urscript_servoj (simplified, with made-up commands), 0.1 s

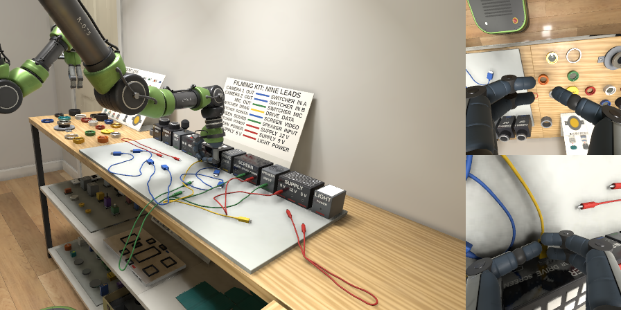R joints -10 28 62 -15 -90 -86, 627 -100 32, -3 41 -91, -10 90 42, 2, tips 0 -11 128, 12 6 130, -12 11 131. L joints 16 -3 138 -38 -109 -137, 371 370 230, 0 0 -100, 18 98 0, 20, tips 0 19 130, 12 -18 131, -12 -18 131. Torso joints 727. Base. Camera -92 -966 447, 67 66 -33, 72 -69 7
right: servoj([-0.1667, 0.4907, 1.0736, -0.2701, -1.5644, -1.5060])
right: rq_move(251)
right: set_thumb([0.000, -0.011, 0.128])
right: set_index([0.012, 0.006, 0.130])
right: set_middle([-0.012, 0.011, 0.131])
left: servoj([0.2788, -0.0594, 2.4023, -0.6583, -1.9094, -2.3928])
left: rq_move(214)
left: set_thumb([0.000, 0.019, 0.130])
left: set_index([0.012, -0.018, 0.131])
left: set_middle([-0.012, -0.018, 0.131])
set_torso([0.727])
set_base([0.000, 0.000, 0.0000])

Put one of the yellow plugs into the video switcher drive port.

right: servoj([-0.1658, 0.5015, 1.0566, -0.2705, -1.5576, -1.5046])
right: rq_move(255)
right: set_thumb([0.000, -0.007, 0.126])
right: set_index([0.012, 0.004, 0.128])
right: set_middle([-0.012, 0.002, 0.125])
left: servoj([0.2787, -0.0586, 2.4011, -0.6583, -1.9094, -2.3926])
left: rq_move(213)
left: set_thumb([0.000, 0.020, 0.129])
left: set_index([0.012, -0.018, 0.130])
left: set_middle([-0.012, -0.018, 0.130])
set_base([0.000, 0.000, 0.0001])
